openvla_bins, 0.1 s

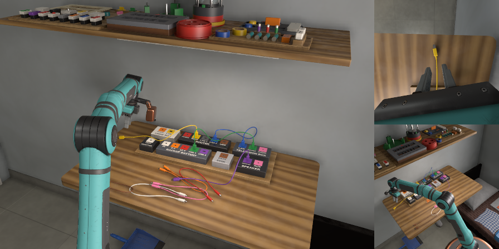R -300 -2 1611, -20 84 50, 15 -47 87, 27. Base. Camera 864, 1 -88 -48

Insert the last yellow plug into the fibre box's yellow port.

126 134 132 128 129 129 62 128 128 128
